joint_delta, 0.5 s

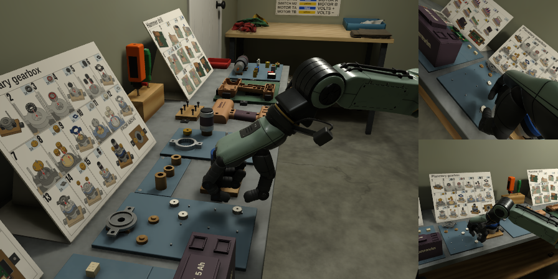R joints -11 -2 104 -14 -64 22, 576 64 26, 6 -1 -100, 98 -17 6, 12, tips 22 34 129, 24 78 131, 8 52 90, -13 49 79. Torso joints 766. Camera 753 659 437, -19 -89 -42, -98 21 0

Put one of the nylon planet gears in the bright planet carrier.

R501497471499532507501i499500500m499500500r500500500
